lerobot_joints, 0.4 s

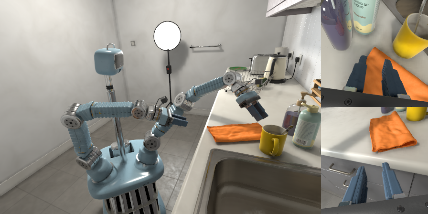R joints -43 22 22 91 -10 19 173, 362 293 954, 30 88 -38, 95 -33 0, 30. L joints 69 20 66 44 -27 70 161, 531 593 980, 76 12 -64, 16 -99 1, 30. Torso joints 252. Camera 1012 -50 1350, -87 30 -39, 36 93 -7
{"right_j1.pos": -42.9, "right_j2.pos": 21.9, "right_j3.pos": 22.3, "right_j4.pos": 91.3, "right_j5.pos": -9.8, "right_j6.pos": 19.4, "right_j7.pos": 172.6, "right_grip.pos": 32, "left_j1.pos": 69.1, "left_j2.pos": 19.6, "left_j3.pos": 66.4, "left_j4.pos": 44.0, "left_j5.pos": -27.5, "left_j6.pos": 70.1, "left_j7.pos": 161.3, "left_grip.pos": 32, "t1.pos": 252.5}

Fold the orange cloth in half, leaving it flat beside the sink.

{"right_j1.pos": -42.8, "right_j2.pos": 21.9, "right_j3.pos": 22.3, "right_j4.pos": 91.3, "right_j5.pos": -9.8, "right_j6.pos": 19.3, "right_j7.pos": 172.6, "right_grip.pos": 32, "left_j1.pos": 82.3, "left_j2.pos": 25.0, "left_j3.pos": 76.0, "left_j4.pos": 42.3, "left_j5.pos": -15.0, "left_j6.pos": 74.6, "left_j7.pos": 139.7, "left_grip.pos": 32, "t1.pos": 252.5}
